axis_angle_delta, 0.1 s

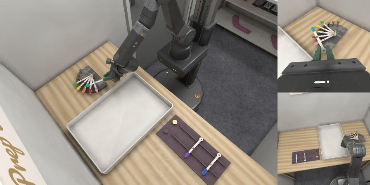R 599 -145 945, 51 -57 -65, -72 -69 4, 17. Base. Camera 834 492 1864, -29 -39 -87, -73 68 -7

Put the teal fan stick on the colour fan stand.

position: 1.5 -5.5 0.0; rotation: -0.15 -0.62 -0.77 2.6; gripper: 0.0
base: 0.0 0.0 0.0
